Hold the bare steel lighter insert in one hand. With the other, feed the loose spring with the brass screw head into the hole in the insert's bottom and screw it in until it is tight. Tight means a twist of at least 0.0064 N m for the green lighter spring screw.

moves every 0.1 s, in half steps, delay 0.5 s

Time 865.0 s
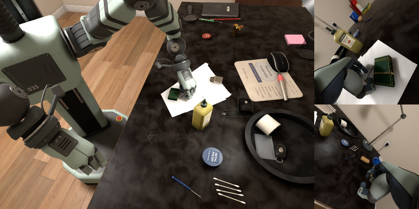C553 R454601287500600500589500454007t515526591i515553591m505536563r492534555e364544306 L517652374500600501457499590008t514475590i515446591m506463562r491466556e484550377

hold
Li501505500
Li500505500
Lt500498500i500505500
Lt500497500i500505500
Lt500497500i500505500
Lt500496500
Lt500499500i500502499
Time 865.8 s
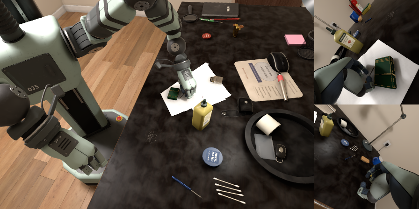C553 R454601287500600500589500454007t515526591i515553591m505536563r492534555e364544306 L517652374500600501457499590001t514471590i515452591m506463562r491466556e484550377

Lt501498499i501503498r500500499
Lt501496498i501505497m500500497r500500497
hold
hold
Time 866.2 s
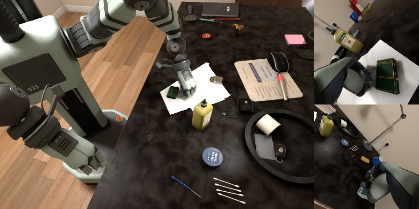C553 R454601287500600500589500454007t515526591i515553591m505536563r492534555e364544306 L517652374500600501457499590000t514468590i516457592m506463562r491466556e484550377

L498498501m500500497r500500498
L498494501r500500498
L498488501
L498478501m500500497r500500498
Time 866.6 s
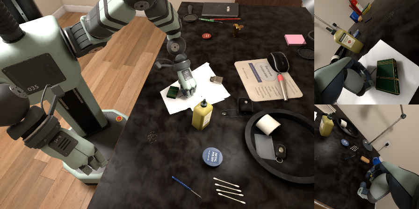C553 R454601287500600500589500454007t515526591i515553591m505536563r492534555e364544306 L517652374500600501457499590000t515467590i516457592m506463561r491466554e484550377

L498472501
L497470499
L498472501m500499499r500499499
L498482501
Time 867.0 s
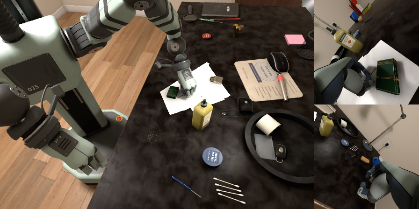C553 R454601287500600500589500454007t515526591i515553591m505536563r492534555e364544306 L517652374500600501457499590000t515467591i516457592m506463557r491466551e484549377

hold
hold
L493490494496506495500r500499499
L487478491491514491500
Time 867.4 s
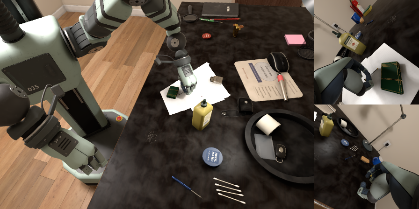C553 R454601287500600500589500454007t515526591i515553591m505536563r492534555e364544306 L517646374500600501457499590000t515467591i516458592m506463555r491466550e480546377

L482468486488518488500
L480462481485522487500e488476530
L472456469484524485500e480468536
L462456458483526484500e475470527
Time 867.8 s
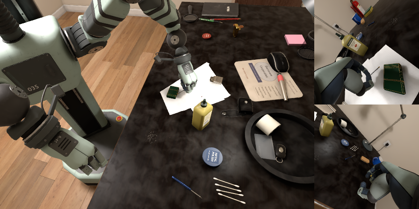C553 R454601287500600500589500454007t515526591i515553591m505536563r492534555e364544306 L517645374500600500458500591000t515467591i516458592m506462554r491465549e479545378

L463464460483528484500
L469476468482528484500e502492537
L474482473482528484500e510496553
L475484474481528483500
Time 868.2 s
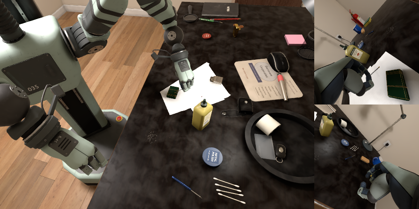C553 R454601287500600500589500454007t515526591i515553591m505536563r492534555e364544306 L514638370509599490472512595000t515467591i516458592m506462554r491464548e476539384

L473484471481528483500
L471486467481528483500
L470486465483528482500e515510522
L469484466483528484500e512508534
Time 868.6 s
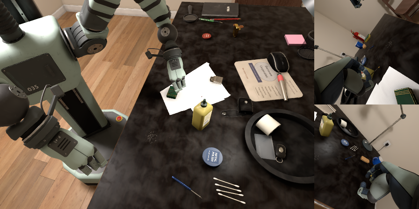C553 R454601287500600500589500454007t515526591i515553591m505536563r492534555e364544306 L507631361517595474495527596000t515467591i516458592m506462554r491464548e475536392

L468484464482528484500e513512532
L468484464481528483500
L469486462481528483500
L467486463483528484500
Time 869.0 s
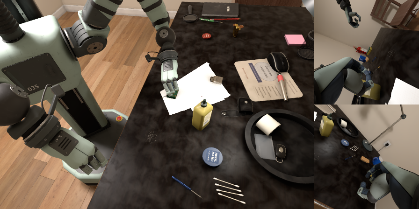C553 R454601287500600500589500454007t515526591i515553591m505536563r492534555e364544306 L502628354523587457519539590000t515467591i516458592m506462554r491464548e478538398

L467486463483530484500
L467486463481530483500e521520508
L469486462481528483500e522522518
L469486462481528483500e519520508
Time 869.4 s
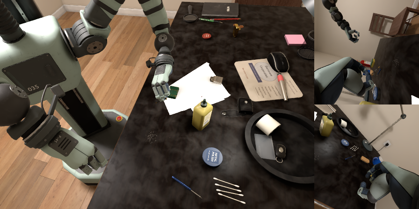C553 R454600287500600500589500454007t515526591i515553591m505536563r492534555e364544306 L495624345523577440543547577000t515467591i516458592m506462554r491464548e481541402

L466486461483528484500
L464486457483528484500
L463486455482528484500
L463486455481528483500
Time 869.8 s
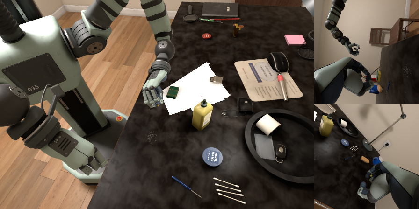C553 R454600287500600500589500454007t515526591i515553591m505536563r492534555e364544306 L488621335517565426565549558000t515467591i516458592m506462554r491464548e485545404

L465484454481528483500e516522486
L464484453482528484500e516524488
L463484455482526484500e511520473
L463486454483526482500e507516459
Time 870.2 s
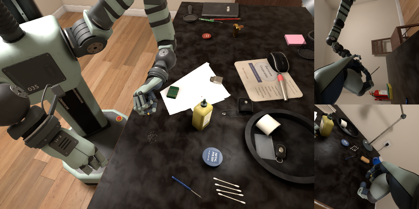C553 R454601287500600500589500454007t515526591i515553591m505536563r492534555e364544306 L481618326508553415581546536000t515467591i516458592m506462554r491464548e488548400

L462486452483528482500e504516452
L464486453482528484500
L464486453482528484500
L464486453481528483500e503524459
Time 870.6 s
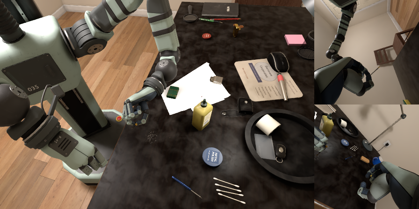C553 R454600287500600500589500454007t515526591i515553591m505536563r492534555e364544306 L473614315495540408592538511000t515467591i516458592m506462554r491464548e491553395

L464486453483528482500e502526462
L465484454483528484500
L467486458484524485500
L472488464486520489500
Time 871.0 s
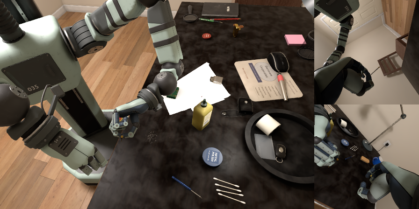C553 R454601287500600500589500454007t515526591i515553591m505536563r492534555e364544306 L465611304480529406596525487000t515467591i516458592m506462554r491464548e491556384

L479492474489516492500
L484494481492510493500e500516480
L489494490496506495500
hold
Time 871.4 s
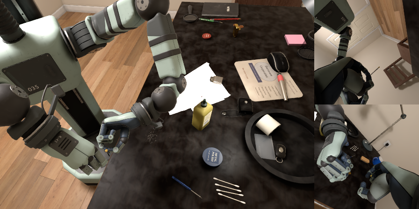C553 R454600287500600500589500454007t515526591i515553591m505536563r492534555e364544306 L458608293463520409593509464000t515467591i516458592m506462554r491464548e490561375

hold
hold
R496500500500496500500
R495502498500490500500
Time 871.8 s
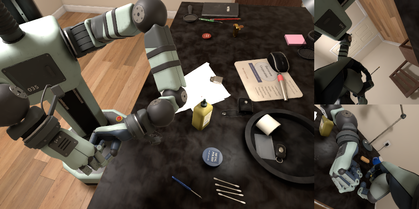C553 R454600287500600500589500454007t515526591i515553591m505536563r492534555e364544306 L454606287455517412589500454000t515467591i516458592m506462554r491464548e489563370

R493502499500486500500
R492504497502482499500
R492508497502480499500
R492508497499480498500
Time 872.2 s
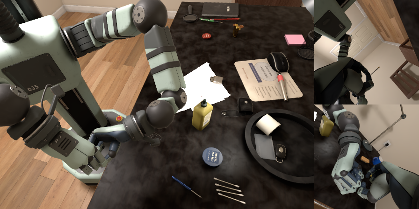C553 R454601287500600500589500455007t515526591i515553591m505536563r492534555e364544305 L453606287454517413589500454000t515467591i516458592m506462554r491464548e489563370

R494510501499484498500
R496510502500490500500
hold
R498500501500498500500
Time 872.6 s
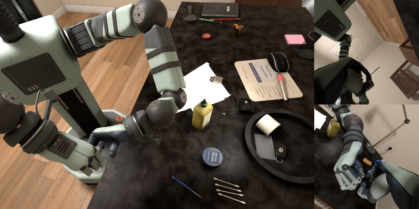C553 R453602286500600500594500467007t515526591i515553591m505536563r492534555e361545303 L453606287454517413589500454000t515467591i516458592m506462554r491464548e489563370

R496500502
hold
hold
R497502504
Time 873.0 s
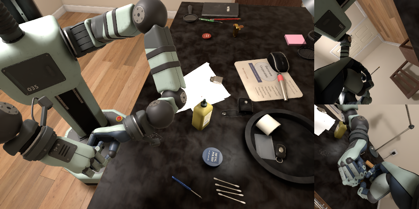C553 R453604286500600500597500475007t515526591i515553591m505536563r492534555e360546301 L453606287454517413589500454000t515467591i516458592m506462554r491464548e489563370

R497508504t500503500i500499501
Rt500506500i500496501
hold
Ri500495500
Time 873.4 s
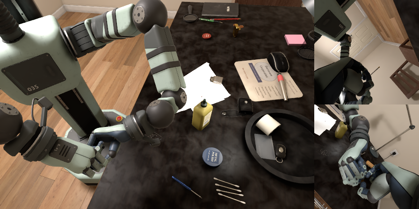C553 R453604286500600500597500475007t515526591i515553591m505536563r492534555e360546301 L453606287454517413589500454000t515467591i516458592m506462554r491464548e489563370

Rt500502500i501494500
Rt500497500
Ri501495500
Rt500501499i500498499
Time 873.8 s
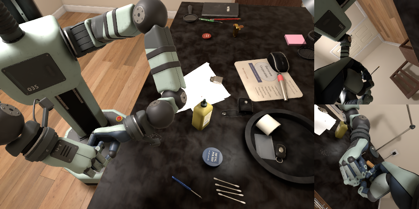C553 R453605286500600500597500475001t515530591i515551592m505536563r492534555e360547300 L453607287454517413589500454000t516467591i516458592m506462554r491464548e489564370

Rt500505498i500497498m500500498r500500498
Rt500502500i500499500m500501500r499500500
Rr500500501
Rt501502499i501497498m500500499r500500501
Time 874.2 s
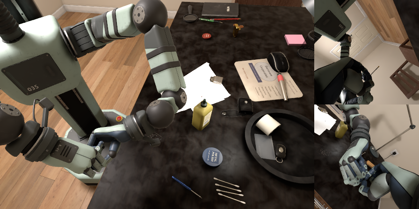C553 R453605286500600500597500475000t515529591i516546592m505536563r492534555e360547300 L453606287454517413589500454000t516467591i516458592m506462554r491464548e489564370

Rt501503498i501496497m500500497r500500498
hold
Rt500505498i500495498m500500497
Rm500500497r500500498 Lt499497498i501503498
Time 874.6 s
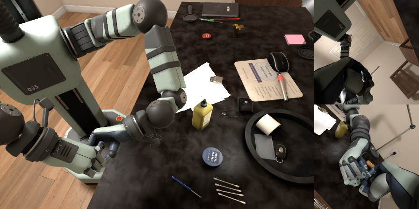C553 R453605287500600500597500475000t514531590i516545592m505537562r491534555e360547300 L453606287454517413589500454000t516467591i516458592m506462554r491464548e489563370

Ri501495498r500500498 L499498503t499499499i500501499
L500498504t500501500i500499500
Rm500500498r500500498 L502498508
L504498514
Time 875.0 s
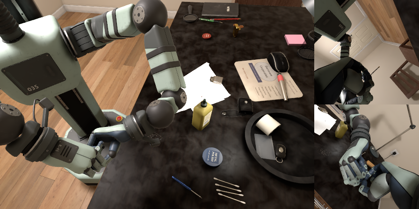C553 R453605286500600500597500475000t515531590i516545591m505537559r491534553e360547300 L453606287454517413589500454000t516467591i516458592m506462554r491464548e489563370

Rm500500498r500500498 L508498523t500501500
L513498532t499502500i499497500m500501504r500501503
Rt501505497m500500498r500501498 L517500536504496500500t499505500i499493500m500500505r500501504
L522502538511490504500t499502500i499497500m500500505r500501505
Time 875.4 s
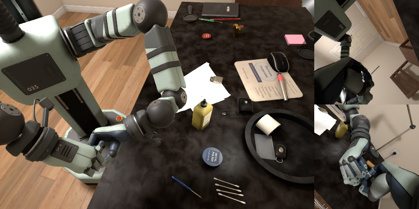C553 R453605287500600500597500475000t514531591i516545592m505537556r491534551e360547300 L454606288454516412589500454000t516468591i516457592m506462554r491464548e490563370

R496498502 L530506545516484506500t499504500i499496500m500500502r500501504
L539508555519482507500t500502500i500498500m499500502r500501503
Rm500501499r500501499 L545508563521480508500t500505500i500495500
L550510567524478509500t500502500i500498500m500500502r500500501
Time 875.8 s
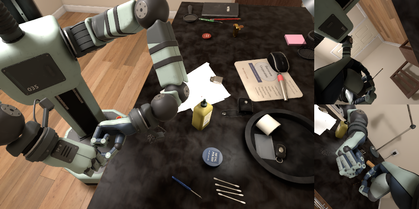C553 R453605287500600500597500475000t514531591i516545592m505537554r491534549e360547300 L457606294456518412589501455000t515470591i516454592m506463557r491465551e491561375

L550510569526476508500t499504500i499496500
L550508569526476508500
L550508569524478509500t499506500i499495500m500501501
L552510568525478510500t500502500i500498500
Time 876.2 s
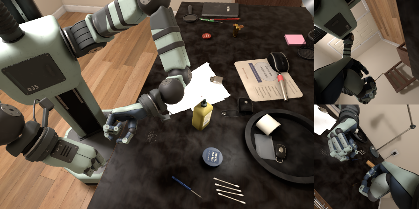C553 R452605287500600500597500475000t515531590i516545592m505537553r491535548e360547300 L467609306467528410594512469005t515474591i515449592m505463561r491466555e493557388

L554512567525476510500t500505500i500496500e488488539
L553510566524476509500t500502500e485484525
L555508565526476508500t499506500i499495500
L557508564526476508500t500502500i500498500
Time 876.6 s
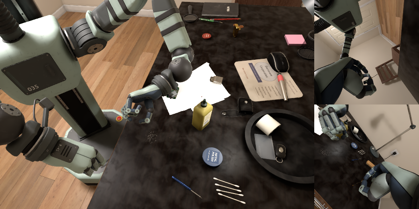C553 R452605287500600500597500475000t515531590i516545592m505538552r491536547e360547300 L478611321480542412597522489011t514478591i514445592m506463562r491466555e492553403

L558510561524476509500t499505500i499496500
L555510556525476510500t500502500e500502509
L556510553525476510500t499505500i499495499e502502504
L557510550524476509500t500502500i500498500
